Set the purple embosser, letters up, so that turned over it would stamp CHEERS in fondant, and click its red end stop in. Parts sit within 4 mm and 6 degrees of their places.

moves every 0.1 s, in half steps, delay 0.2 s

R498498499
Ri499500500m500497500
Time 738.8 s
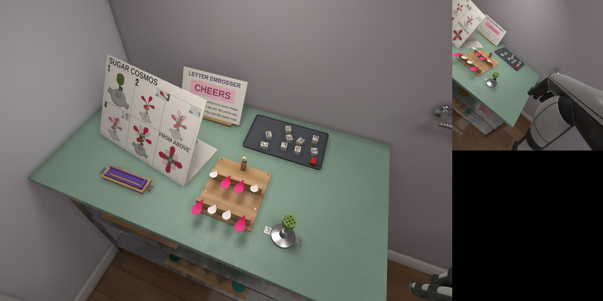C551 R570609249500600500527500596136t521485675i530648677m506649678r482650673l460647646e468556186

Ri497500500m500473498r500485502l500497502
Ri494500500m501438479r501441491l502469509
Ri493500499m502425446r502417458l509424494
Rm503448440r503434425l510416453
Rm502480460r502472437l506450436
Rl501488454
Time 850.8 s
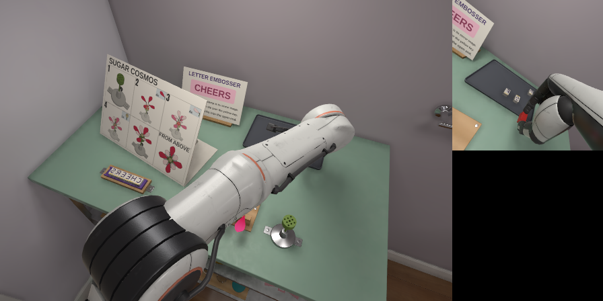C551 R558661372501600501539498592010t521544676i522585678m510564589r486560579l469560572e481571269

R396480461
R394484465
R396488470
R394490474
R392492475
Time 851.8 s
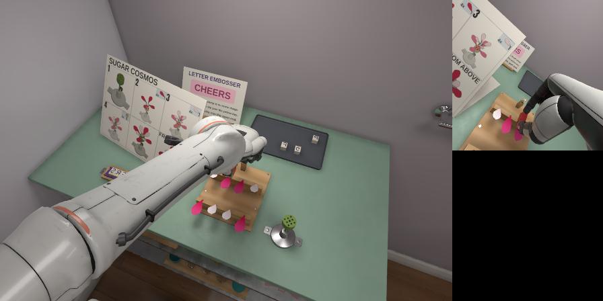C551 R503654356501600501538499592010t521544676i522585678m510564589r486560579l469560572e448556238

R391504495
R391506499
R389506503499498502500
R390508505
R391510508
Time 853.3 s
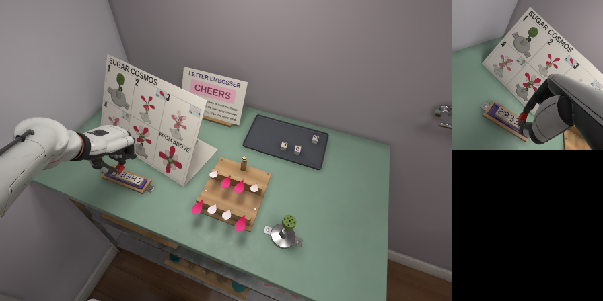C551 R416665365501600500537500593010t521544676i522585678m510564589r486560579l469560572e443557242

R453534528501498503500
R471534517
R490528506
R500520500
hold
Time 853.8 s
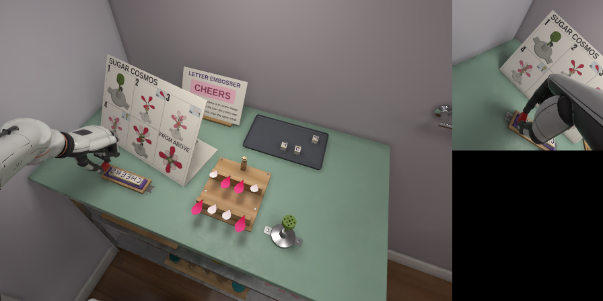C551 R401674372501600499537501593010t521544676i522585678m510564589r486560579l469560572e434560257

R503502499t503515496i501489497r499501500
hold
hold
hold
hold
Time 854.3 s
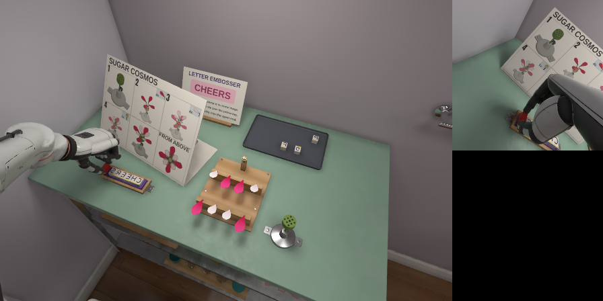C551 R401676372500600500537500593009t522544676i522586678m510564589r485561579l469560572e434560258

R504498497
hold
R504498497
hold
hold
hold
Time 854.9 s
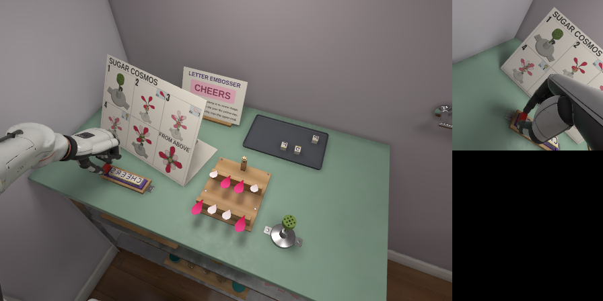C551 R402676372500600500537500593009t523544676i522586678m510564589r485561579l469560572e434560258

R504502497500498500500t501521493i503480493m500499501l501500501
R506508496500496500500t502527491i504475491
R506514496500496500500i504474491
R503516499t503527490i505474490m500500499
R501514498
R501512498
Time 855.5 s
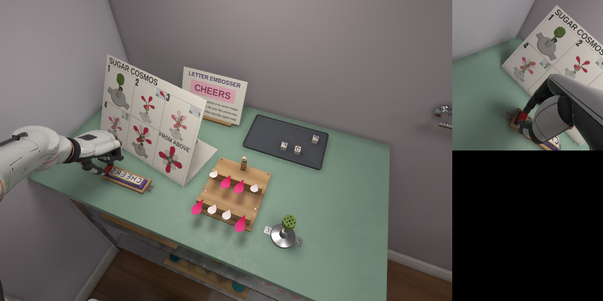C551 R403679372500600500534500594008t522545676i522585678m510563590r485561580l469560572e434560258

R501516498
R501520498
hold
R502518496t502527492i503473490r500500499
hold
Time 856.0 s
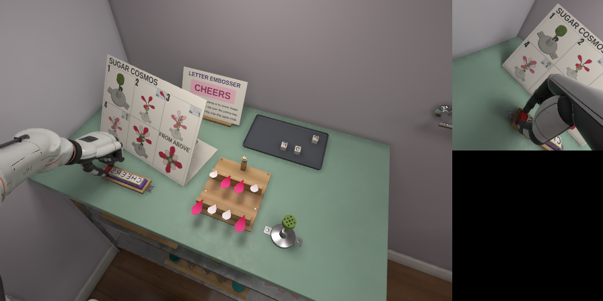C551 R403680372500600500534500594008t522545676i524585678m510564589r485561580l469560572e434561260

hold
R504512497
R504508497
R504502497
R504498497t502520494i504479493
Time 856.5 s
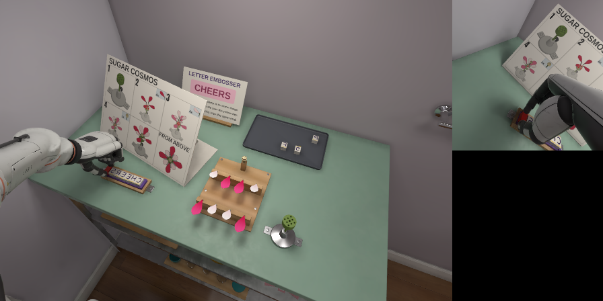C551 R402680372500600500534500594008t521545676i522585678m510563589r485561580l469560572e434561260

Rt500507498i501493498
Rt500499500i500500499l500500501
Rt500498500i500501500l500500501
Rt500498500i500501500l501500500
Rt500498500i500501500l501500500
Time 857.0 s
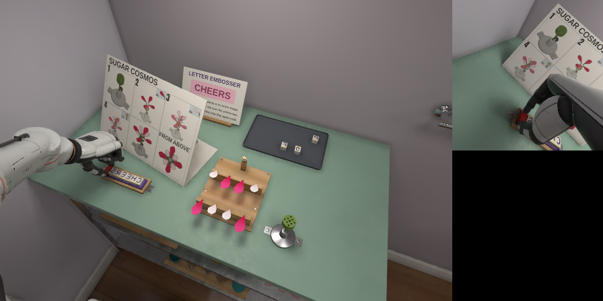C551 R402679372500600500534500594010t521544676i522587678m510563589r485561580l468560573e434561259

R501498498t500494500i499506499m500499503r500499502l501499501
Rt500492500i499510499l500499502
Rt500495501i499507500m499500507r500497508l501498504
Rt500500501m499499506r500498506l501497508
R501496498m500497507l501499505
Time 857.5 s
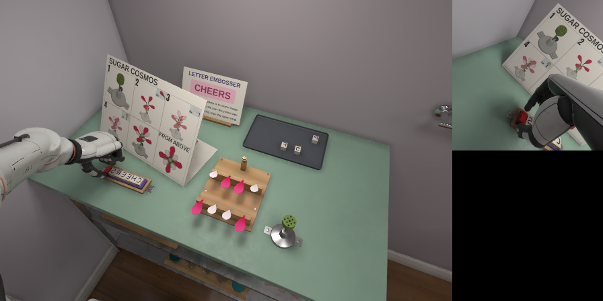C551 R403680372500600500534500594022t521536676i521596678m510563592r486560582l468559574e434561259

R501490498t500501500m500497506r500500503l500500504
R504480497m500499505r500500503l501500502
R510466494m500500503r500500503l501500502
R521456486t500498500i500501500m500501502r500500503l501500502
R544450475t500493500i500506500m500501502r500500503
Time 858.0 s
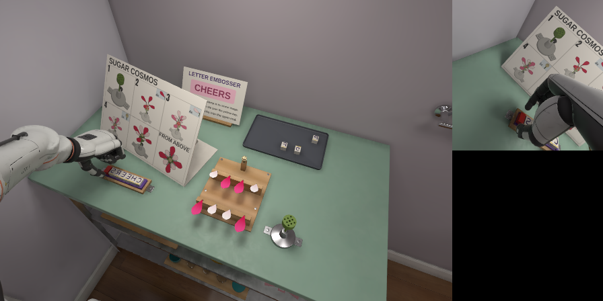C551 R403677372500600500534500594020t521537677i521597678m509559601r486558590l469556582e434560258

R565450463l500499502
R578452456m500501502r500499502
R581456454m500501502
R581460454m499502502l501500500
R579464454
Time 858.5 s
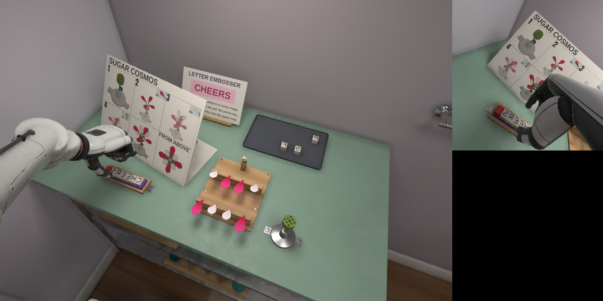C551 R418664364499600500534500594031t521530677i521603678m509560604r486557594l469555585e442557244

R569472461
R556482468i500499500
R538492479
R521498488
R512500495
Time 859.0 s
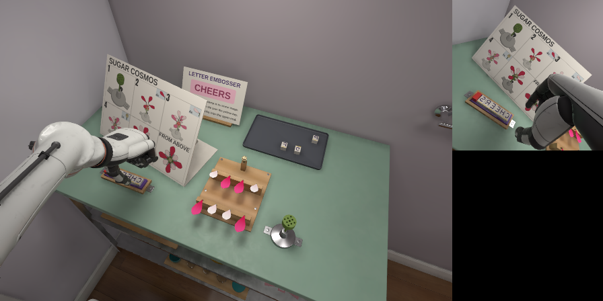C551 R435657354499600501534500594032t521530677i521604678m508562605r486557594l470556585e447556226

hold
hold
hold
hold
R501500498
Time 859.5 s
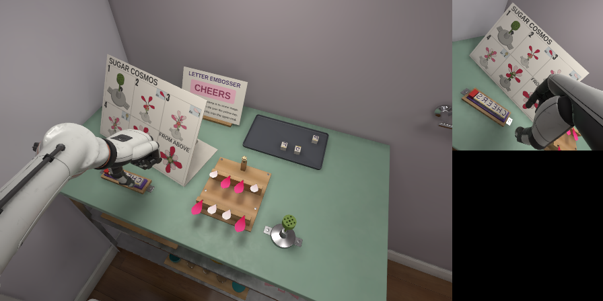C551 R437657353500600500534500594032t521530677i522604678m508562605r486557594l470556585e447557224

hold
hold
hold
hold
hold
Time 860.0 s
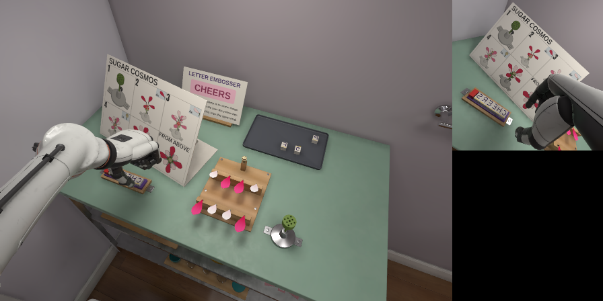C551 R437657353500600500534500594032t521530677i522604678m508562605r486557594l470556585e447557224

hold
hold
hold
hold
hold
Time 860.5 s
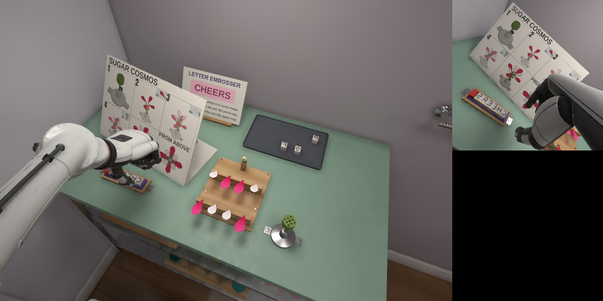C551 R437657353500600500534500594032t521530677i522604678m508562605r486557594l470556585e447557224

done
